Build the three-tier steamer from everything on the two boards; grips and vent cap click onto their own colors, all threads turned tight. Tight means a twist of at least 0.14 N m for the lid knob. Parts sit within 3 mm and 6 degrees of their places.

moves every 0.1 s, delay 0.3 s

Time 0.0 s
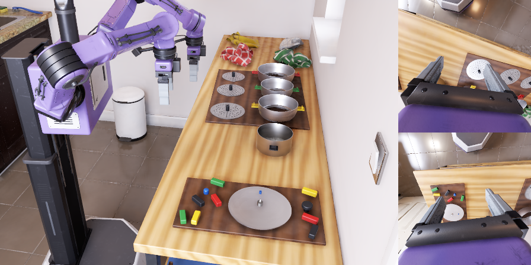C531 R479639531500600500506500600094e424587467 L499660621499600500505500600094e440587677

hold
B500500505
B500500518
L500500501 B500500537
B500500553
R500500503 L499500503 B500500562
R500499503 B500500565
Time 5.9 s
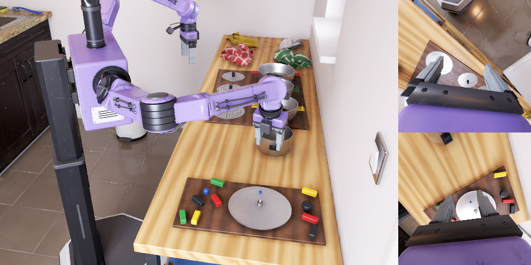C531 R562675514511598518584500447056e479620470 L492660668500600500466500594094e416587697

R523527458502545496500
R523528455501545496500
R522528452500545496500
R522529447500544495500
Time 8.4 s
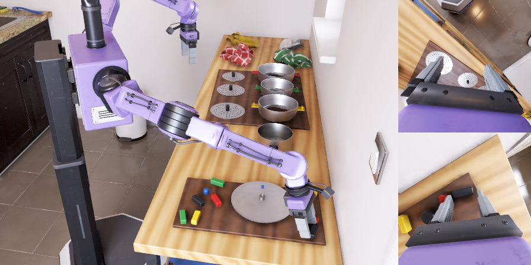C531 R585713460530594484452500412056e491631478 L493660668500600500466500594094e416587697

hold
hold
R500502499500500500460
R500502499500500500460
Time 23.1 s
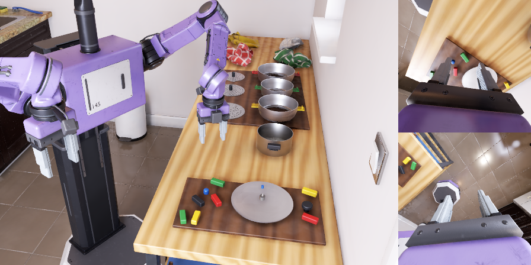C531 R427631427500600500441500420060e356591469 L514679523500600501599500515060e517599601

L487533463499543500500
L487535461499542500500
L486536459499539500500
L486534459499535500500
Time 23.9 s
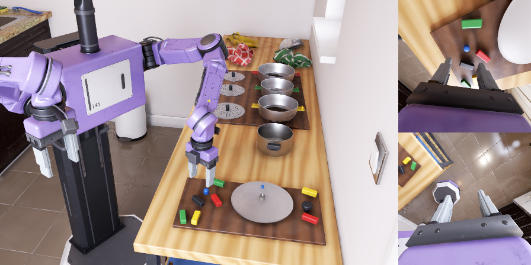C531 R427631427500600500441500420060e356591469 L505702497499600501569501427060e514622575

L499501499499501500500
hold
hold
hold
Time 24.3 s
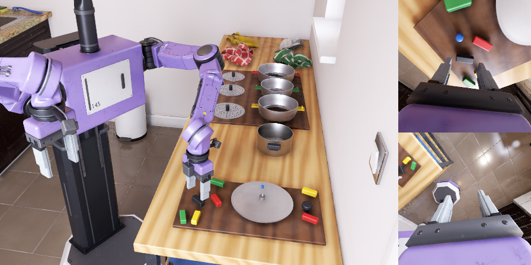C531 R427631427500600500441500420060e356591469 L503705493500600500561500421060e513624572

L501508500500498500500
L502516501500496500500
L501523501
L501523500
L500519500
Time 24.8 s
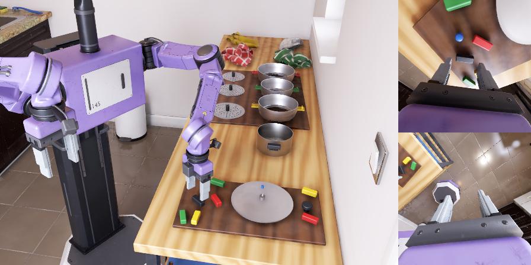C531 R427631427500600500441500420060e356591469 L503706493500600500562500421060e513626572

L500514500
hold
hold
L500501500
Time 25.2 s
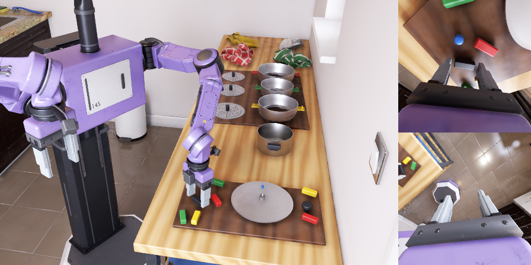C531 R427631427500600500441500420060e356591469 L503714493500600500564500423060e512629571

L500501500500500500460
L500500500500500500460
L500500500500500500460
L500500500500500500490
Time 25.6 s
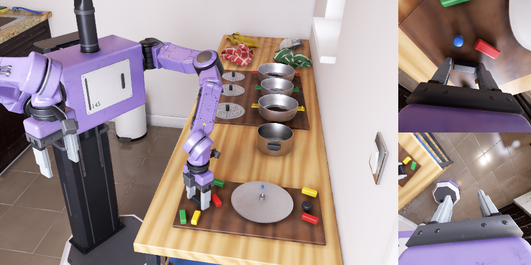C531 R427631427500600500441500420060e356591469 L503715493500600500564500423060e512629570

L500500500500500500490
L499500501500500500490
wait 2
L500500500
hold
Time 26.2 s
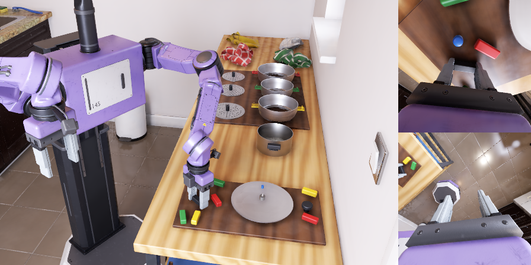C531 R427631427500600500441500420060e356591469 L503715493500600500564500423047e512629570

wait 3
L500492500
L501484501e502493503
L504475504500499500500e505489508
L508471511500498500500
L518468524500496500500
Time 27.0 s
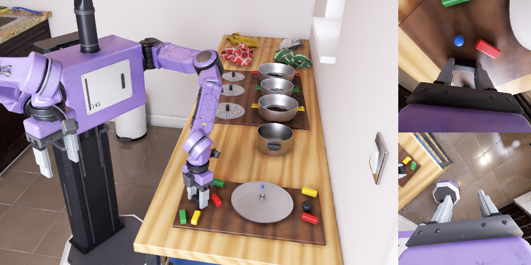C531 R427631427500600500441500420060e356591469 L503714493500600500564500423047e512629570

L526467537501494500500
L534470547501493500500e521478547
L538474552501492501500e521483554
L539480555501491501500e518487556
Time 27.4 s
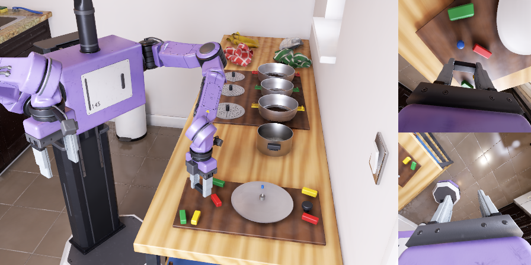C531 R427631427500600500441500420060e356591469 L508703499500600499567499425047e517621579

L540483556501490500500e514488557
L540486556501489500500e511493556
L541488556501488500500e508496556
L541490556501488500500e505500554
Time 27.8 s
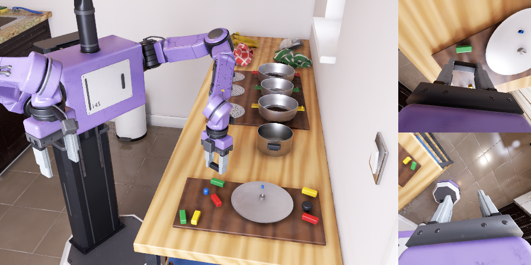C531 R427631427500600500441500420060e356591469 L521695517500600500574500433047e523616598

L541492557500488500500
L541493557501488500500
L541494557501488500500
L541496557501487500500e494508548
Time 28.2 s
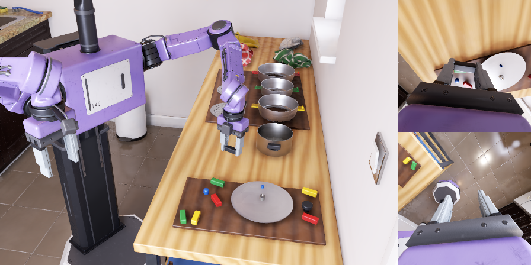C531 R427631427500600500441500420060e356591469 L535691536500600500583500444047e526615617

L541497558501487500500e493512545
L542499558500488500500
L542500558500489500500
L541501557501489500500
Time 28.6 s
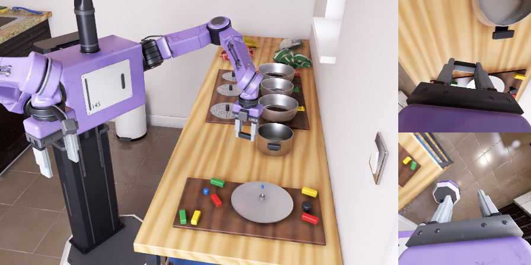C531 R427631427500600500441500420060e356591469 L549689555500600500590500456047e524617633

L541502557501489500500
L541504556501490500500
L541507556501491500500
L538511553501493499500
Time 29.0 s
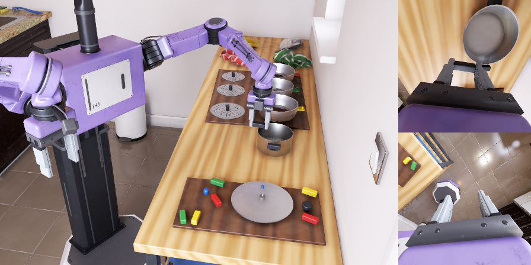C531 R427631427500600500441500420060e356591469 L564689574500600499595500469047e521621645

L535514549500494499500e496513512
L526513537500496499500e497510508
L518511525500497500500e499509504
L509507513e500505501
